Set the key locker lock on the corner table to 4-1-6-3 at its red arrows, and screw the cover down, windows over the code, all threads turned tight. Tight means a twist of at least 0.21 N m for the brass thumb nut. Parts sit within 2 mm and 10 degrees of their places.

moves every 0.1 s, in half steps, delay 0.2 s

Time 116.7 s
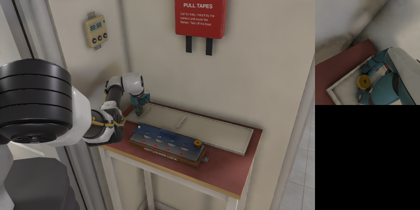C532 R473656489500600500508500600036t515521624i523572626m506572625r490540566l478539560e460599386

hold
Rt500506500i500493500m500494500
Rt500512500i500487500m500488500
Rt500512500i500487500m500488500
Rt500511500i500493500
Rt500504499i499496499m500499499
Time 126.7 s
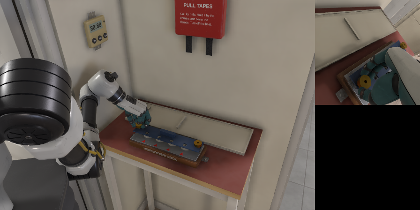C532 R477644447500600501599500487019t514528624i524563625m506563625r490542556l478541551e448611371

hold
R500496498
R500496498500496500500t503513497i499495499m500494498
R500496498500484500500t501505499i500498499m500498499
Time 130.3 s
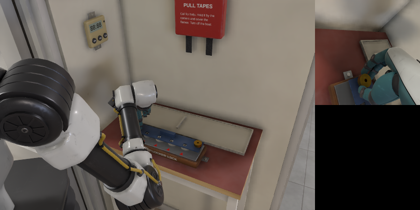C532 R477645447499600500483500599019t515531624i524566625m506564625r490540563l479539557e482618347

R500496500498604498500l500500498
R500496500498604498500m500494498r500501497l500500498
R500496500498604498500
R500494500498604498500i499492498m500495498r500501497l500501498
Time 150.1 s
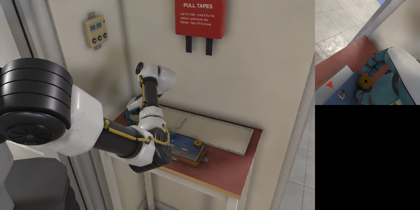C532 R477645447500600500402500518036t515521624i524572625m506573625r490540566l479539559e491605368

R498498498500536500500m500488500
R500498496500564500500t500511500i499487500m500488500
R500498496500588500500t500500499i499498499m500500499
R500498496500600500500t502507498i498496498m500498498r500500498l500500499
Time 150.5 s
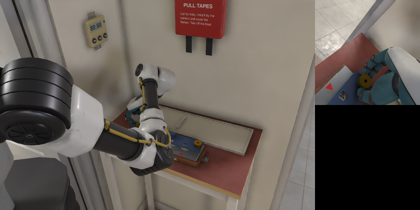C532 R477645447500600500405500530022t515528624i525564626m506565626r490540566l479539559e493606365

R500498498500604500500t503513496i498493497m500494496r500500497l500500497
R498498500500604500500t503515496i498491497m500491497
R498498500500604498500t502514496m500491497r500500497
R498496500500604498500t501515496i499489497m499491497r500500497l501501498
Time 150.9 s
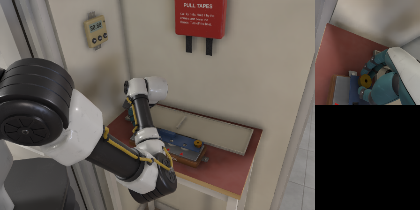C532 R477645447500600499446500584020t515529624i524564626m506566625r490540565l479539558e492613351

R500496498500606498500i499490497l501501498
R500496498500604498500r500500497l501501498
R500496498500604496500m500492497l500500498
R500496500500604496500r500501497l500500498
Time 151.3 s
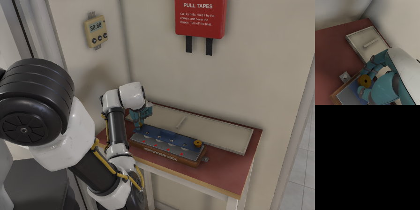C532 R477645447499600499509501600019t516529624i524563625m506564625r490540561l479540556e471621347

R500496500500604498500
R500496498500602498500t501516495r500501498l500501498
R500496498498604498500
R500496498498602498500m500493497r499501498
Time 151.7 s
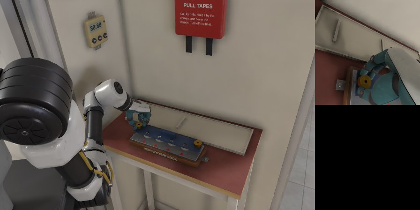C532 R477645447499600500582501558019t515529624i525562625m506564625r490541558l479540553e453619355

R500496498500598498500
R500496498500560498500
R502496498500524500500
hold
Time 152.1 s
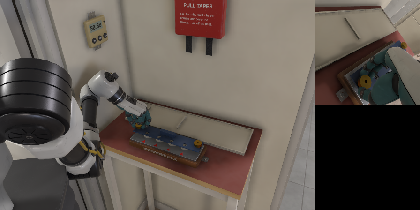C532 R477645447500600500599500487019t514529624i525562625m506564625r490542556l479541551e448611371

hold
R500496498500482500500t502513497i498495499m500495498r500501500
R500496498500462500500t501504499i499498499m500498499
R500496496502434500500t500499500i500501500m500501500r500499500
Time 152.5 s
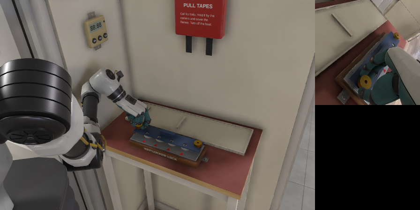C532 R477645447500600500597500477019t514528624i525562625m506564625r490542556l478541551e448609374

R500496498502410500500t499497500i501503500m500504500r500499500
R500496496500398500500t499496500i501505500m500506500
R500498496500394500500t499493500i500509500m500507500r500499504l500499501
R498496498502394500500t500495500l500498505
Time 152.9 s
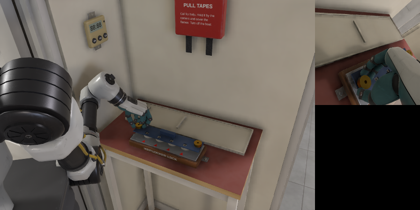C532 R477645447500600500599500511022t516526624i524563625m506564625r490542556l478541551e449615364

R498496500502394500500t500498500r500499507l500499504
R496496500502396502500i499501500l500499503
R496496500502394502500r500500504l500500502
R496494498502392502500r500500502
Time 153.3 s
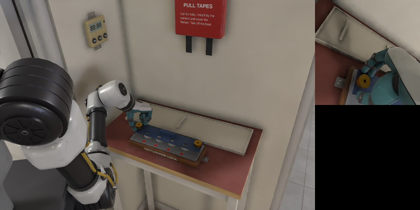C532 R478645447500600499557501582036t515520624i524572625m506572625r490540561l478540555e459621351

R496494498502394502500r500500502l501500502
R496494498502394502500
R496496498502394502500l500500502
R496494500502394504500l500500502
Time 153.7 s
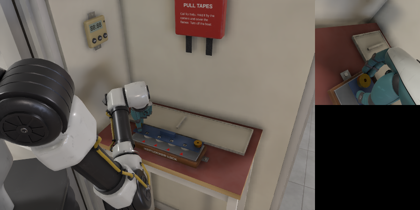C532 R477645447501600499484501599036t515521624i524572625m506572625r490540565l478539557e481618347

R496494500500396504500
R496494500500396502500
R496494500502402502500
R494492500502436504500
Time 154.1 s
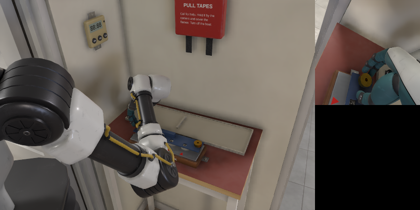C532 R478645447501600499421501561036t515521624i524572625m506572625r490540566l478539559e494609357

hold
hold
R500496496500500500500
R498496498500502500500t500506500i500494500m500495500
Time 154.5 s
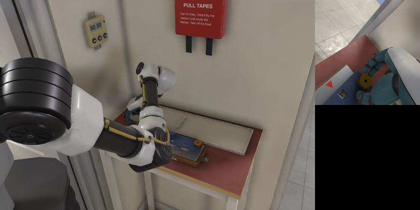C532 R477645447500600500402500518036t515521624i524572625m506572625r490540566l478539560e491605368

R498496500500516500500t500512500i500488500m500489500
R498498498500534500500t500512500i500488500m500489500
R500498496500564498500t500509500m500492500
R500498496500590498500t501503499i499499499m500501499l500500499
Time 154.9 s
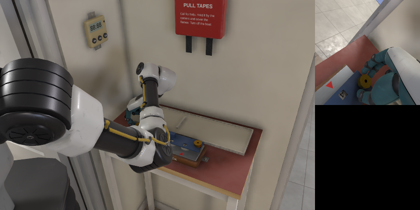C532 R477645447500600500403500522026t515526624i524567626m506567625r490540566l478539560e492605367

R500500496500602500500t503510496i498496497m500498497r500500497l501500497
R500500498500604500500t504515494i498493496m499495496
R498498498502604500500t504513495r500500497
R496496500502606498500t503514496i499489498m500492498r500500497l501500498
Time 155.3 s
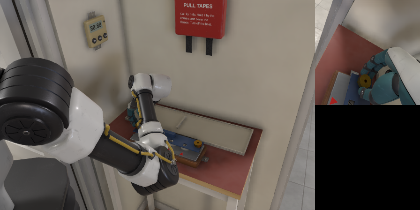C532 R477645447500600499430501572020t513530624i524566626m506565625r490540565l478539559e494611354

R498496500500606498500l501500498
R498496500500606498500r500500497l500500498
R498498500500604498500t502515496i498490497r500500497l500500498
R498498498500604498500
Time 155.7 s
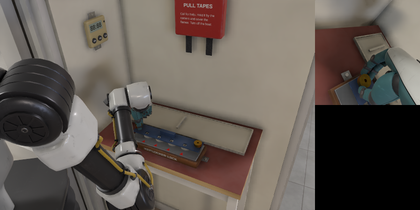C532 R477645447499600499500501600019t515530624i524565626m506563625r490540561l479539556e477619347

R498498498498604498500t503517495m499495498r500501497l500501498
R498496500498604498500
R498496500498604498500
R500498500500604498500r500501499l500501499
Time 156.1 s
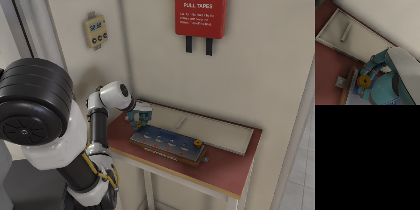C532 R477645447499600500569501572018t514529624i524564625m506562625r490540559l479540553e456620352

R500496500500604498500
R500496500498596498500
R502496500498562498500r499501499l500501499
hold
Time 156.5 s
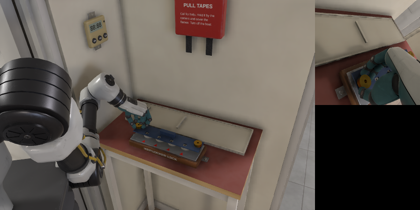C532 R477645447500600501600500505018t514529624i524563625m506562624r490541557l478541552e448613367

R502496498
Rt505517495r500502500
R498496498500500500500
hold
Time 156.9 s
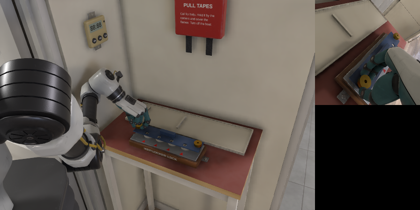C532 R477645447501600500597499477018t513529624i524563625m506562624r490542556l478542551e448609373

R500496498
hold
R498496498
hold
hold
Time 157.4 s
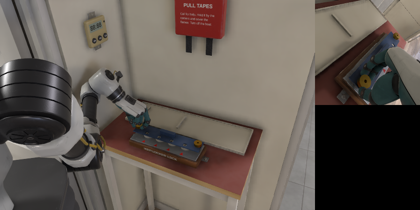C532 R477645447501600500597499477018t514529624i524564625m506562625r490543556l478542551e448609373

hold
R498496498500498500500t505516495
R500496498500484500500t502508498i499496499m500498499
R502496498500466502500t500499500i500501500m500501500
R502496500500434502500t499498500i500502500m500503500
R502498500500406500500t499496500i500504500m500505500
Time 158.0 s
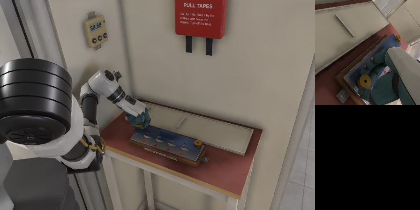C532 R477645447500600500599500485019t515529624i524564625m505562625r490543556l478542551e448610372

R500498496502394500500t500493500i500507500m500508500r500498502l500499502
R500496496502394500500t500494500m500507501r500499503l500499503
R498496498502390500500t501496500m501505501r500498507l501498506
R498498498500390500500t501499500r500500504l501499503
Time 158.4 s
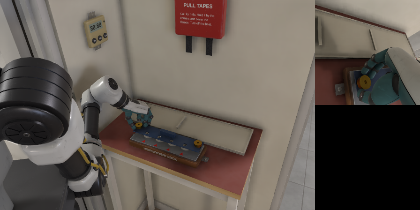C532 R477645447499600499591501541029t514524624i524568625m505568625r490543557l478542551e451617359

R498498498500392500500r500499503l501498503
R498498498502390502500t500501500r500500502l501499503
R496496498502392502500t500501500
R496496498500396502500r500500502l500500502
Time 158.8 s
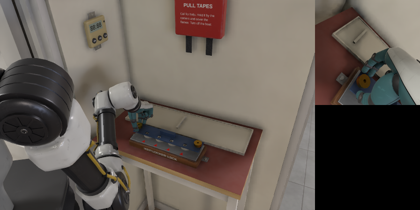C532 R477645447501600499524500597037t515521624i524572625m506572625r490541562l479539557e466621348

R498498498498396502500r500500502l500500501
R498498498498392502500l500500501
R498496500498390502500r500499501
R498496500498392502500
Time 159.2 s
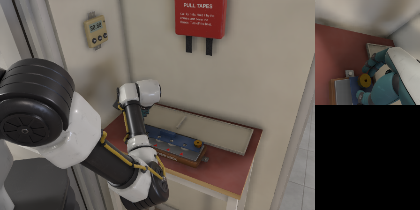C532 R477645447502600500449501586036t515521624i524572625m506572625r490541565l479539559e488615349

R498496500498392504500
R498496498498396504500
R496494498498430502500
R496494496498472502500
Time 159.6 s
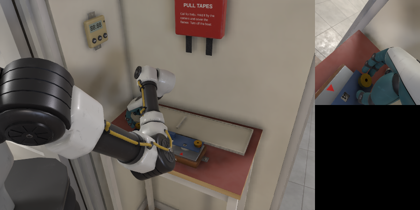C532 R477645447501600500403501524036t515521624i524572625m506572625r490540566l479539560e493607364

hold
hold
R500496498
hold
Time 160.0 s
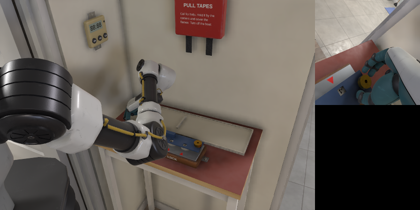C532 R477645447500600500400500503036t515521624i524572625m506572625r490540566l479539560e489603372

R498496500500506498500t500511500i500489500m500489500
R498498498500522498500t500512500i500488500m500488500
R498498498500548500500t500512500i500487500m500487500
R500498496500578500500t500502500i499497499m500499499
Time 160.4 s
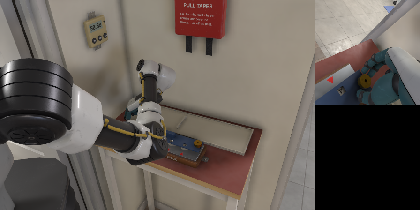C532 R477645447500600500400500506026t515526624i524567626m507567626r490540566l479539560e489603372

R500498496500598498500t502506498i498496498m500497498r500500499l500500499
R500500496500610500500t503513495i498493497m499494496r500500497l500500497
R498498498502610500500t504517495i498490497m499490496l501500497
R498496498502608500500t503516495m499491496r500500497
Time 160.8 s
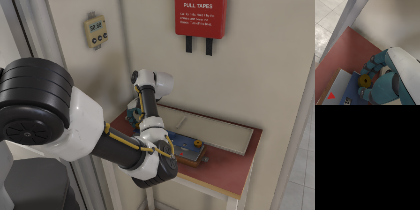C532 R477645447501600499420501561020t514529625i524565626m507565626r490540565l479539559e494608359

R498496498502604498500r500500497l501501497
R498496500502604498500t503515495i498489497
R498496500500606498500m500493497r500500497
R498496500500608498500i498490497r500501497l500500498
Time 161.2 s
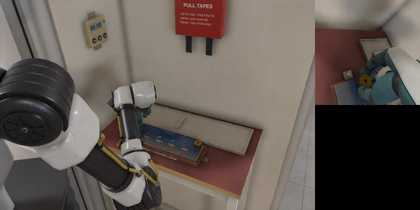C532 R477645447499600500486500599018t514530624i524565626m506563625r490540561l479540555e484617347

R498496500500610498500
R500496500500610498500m500494498r500501498l500500498
R500496500498610498500
R498496500498610498500m500495498r499501498l500501499
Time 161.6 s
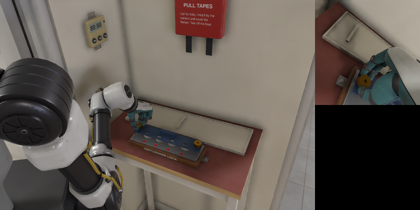C532 R477645447499600500560501580019t515529624i524564626m506562625r490541558l479540553e461621350

R498496500498610496500
R500496500500610498500
R500496500500596498500t503517495r500501499l500501499
R500494500498556498500
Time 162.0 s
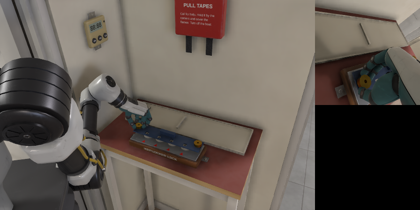C532 R477645447499600500598501522019t514529624i524563625m506562625r490542557l478541552e449615363

R500494498498520498500
hold
hold
R500494498500486500500t503511497i499495498m500496498
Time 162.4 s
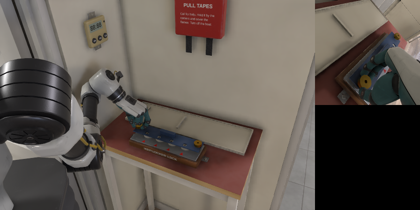C532 R477645447500600500597500478019t513529624i524563625m506562625r490542556l478542551e448609373

R500496500500464500500t501503500i500499500m500499500
R500496500500434500500t499498500i500501500m500502500
R500496500500408500500t499497500i500503500m500504500
R500496498500394500500t500494500i500508500m500508500r500500501l500500501
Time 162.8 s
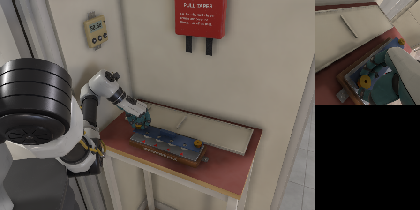C532 R477645447500600500600500495020t513527624i524564625m506562625r490542556l478542551e448611370

R500496496500390500500t501492500i500509500m500510500r500500503l500499504
R498496496502390500500t502492500m500507500r500499504l500499503
R498496498502392500500t501498500r500498507l501498505
R498498498502392500500t501501500r500500504l500500503
